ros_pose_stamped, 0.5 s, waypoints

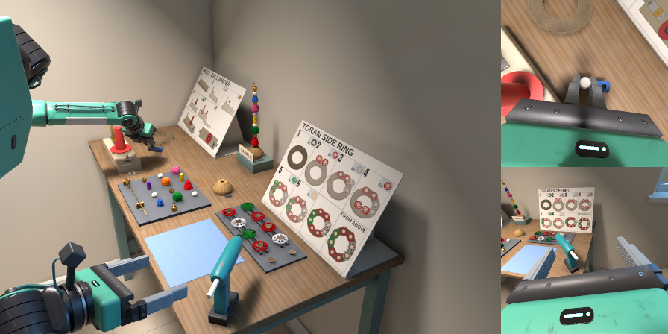R 493 -143 265, 68 71 -19, 73 -67 13, 110. L 155 803 73, 12 60 -79, 98 -19 0, 16. Base. Camera 693 -655 742, -8 88 -46, 100 9 0
right_pose: {position: {x: 0.4934, y: -0.1433, z: 0.2654}, orientation: {x: -0.687, y: -0.347, z: -0.601, w: 0.213}}
right_gripper: {position: 0.1100}
left_pose: {position: {x: 0.1549, y: 0.8032, z: 0.0730}, orientation: {x: -0.731, y: -0.602, z: -0.250, w: 0.203}}
left_gripper: {position: 0.0163}
base: {forward: 0.0000, left: 0.0000, turn_left: 0.000}

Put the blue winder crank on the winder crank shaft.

right_pose: {position: {x: 0.4933, y: -0.1435, z: 0.2651}, orientation: {x: -0.687, y: -0.347, z: -0.601, w: 0.213}}
left_pose: {position: {x: 0.1177, y: 0.6999, z: 0.1271}, orientation: {x: -0.580, y: -0.747, z: -0.201, w: 0.255}}
left_gripper: {position: 0.0003}
base: {forward: 0.0000, left: 0.0001, turn_left: 0.000}
